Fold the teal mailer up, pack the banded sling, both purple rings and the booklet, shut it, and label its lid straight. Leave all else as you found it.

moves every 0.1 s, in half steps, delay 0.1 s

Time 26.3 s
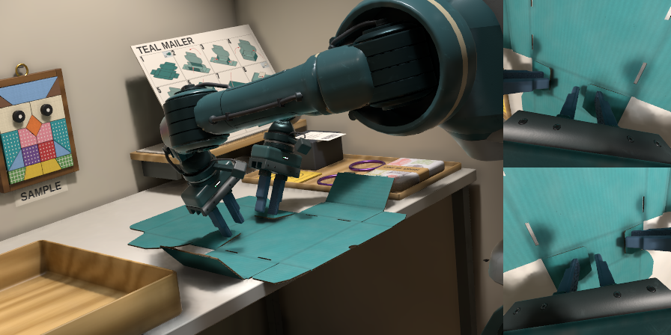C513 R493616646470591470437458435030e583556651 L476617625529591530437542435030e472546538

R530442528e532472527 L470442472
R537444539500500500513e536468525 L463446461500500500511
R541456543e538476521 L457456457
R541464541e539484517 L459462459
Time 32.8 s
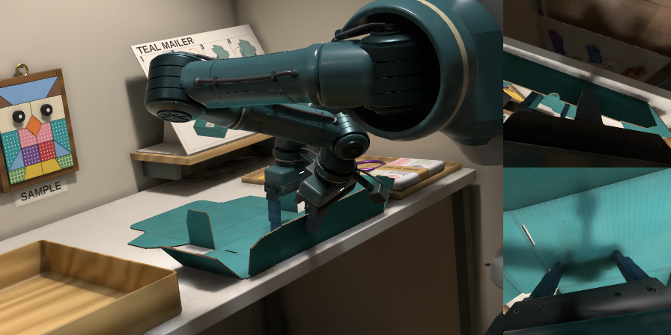C513 R506621629494600507430500428092e579552650 L514612587466581547431512429000e470536536

L501516464487504485500
L489516465482506474500
L487516467482506471500
L486518469484506471500e475476430
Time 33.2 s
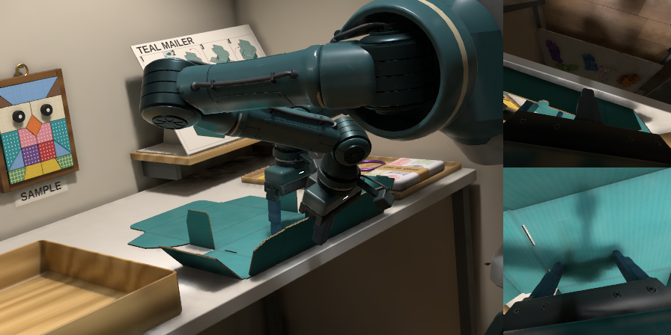C513 R506621629493600507430500428092e579552650 L514614579480590540431515430000e465534525

L484520471484506471500
L482522476482508471500
L482524476482506471500e488490443
L482522478484506471500e490506445
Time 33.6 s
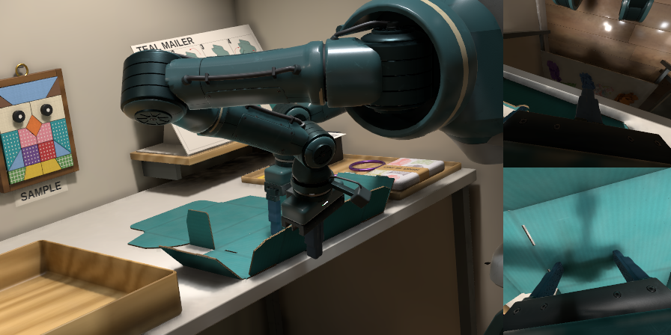C513 R506621629493600507430500428092e579552650 L512618574498595531431521431000e463531515

Re504514498 L482522478484506473500e495504456
L487514489489504483500
hold
hold
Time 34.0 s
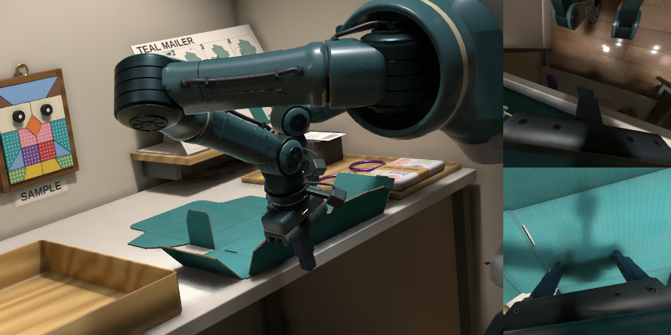C513 R506621629494600507430500428092e579552650 L509621570514596522433526431000e461531507

L498502502500500500500
L496502500
L485496489e500506474
L470492480e498508448
L449494484e502502446
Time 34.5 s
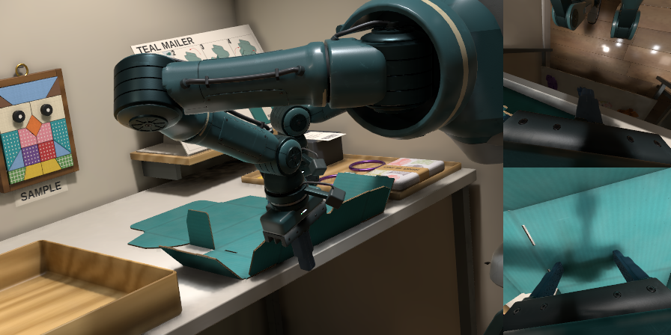C513 R506621629494600507430500428092e579552650 L507620568514596522433526431000e461532501

L434498497
L429500514
L433498531
L446490548
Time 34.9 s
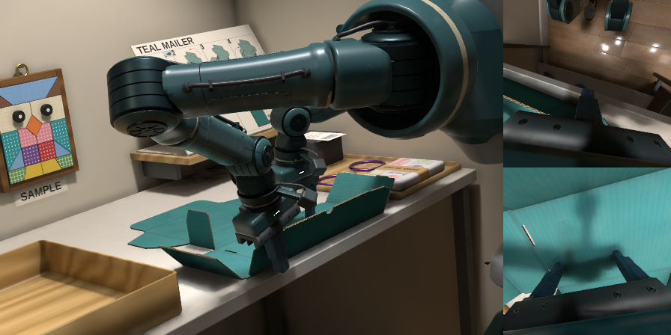C513 R506621629493600507430500428092e579552650 L494619568514596523433526431000e461530496

L461484559
L483482567
L502484572e503492564
L523488568e506488571
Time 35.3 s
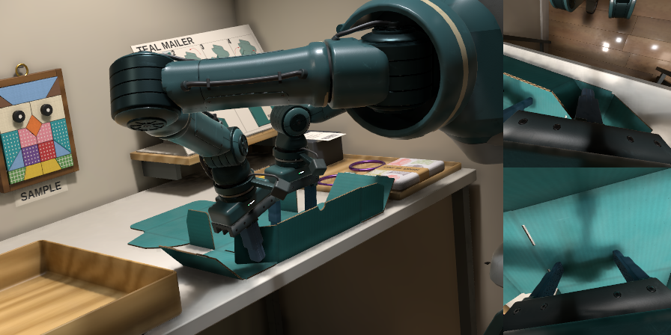C513 R506621629494600507430500428092e579552650 L488616580514596522433526431000e461529506

L537492561500500500500
L555502546
L562512529
L551514512
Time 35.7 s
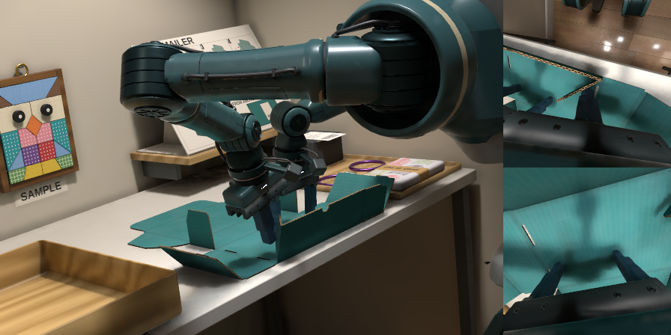C513 R506621629494600507430500428092e579552650 L497615591514597522432526431000e463529519

L532512503
L522512496
L521512494
hold
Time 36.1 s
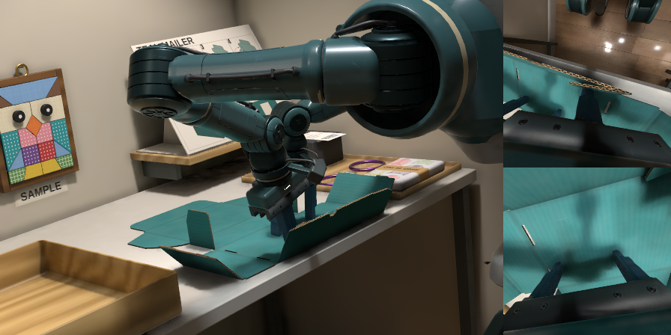C513 R506621629494600507430500428092e579552650 L504617592514596523433526431000e464530521

L500506498
L470496504
L438486503
L423486488e490486453
